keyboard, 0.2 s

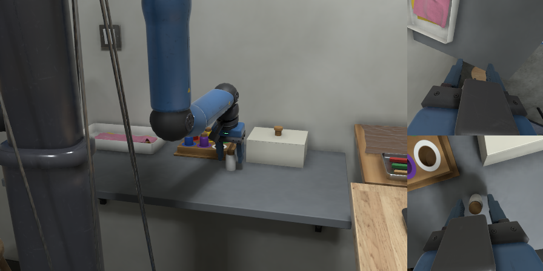R 80 515 1279, 9 97 24, 94 0 -35, 56. L -516 407 1369, 6 98 20, -10 20 -97, 56. Base. Camera 1360, 0 33 95, 100 1 0

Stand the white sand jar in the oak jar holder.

R> f1 x35
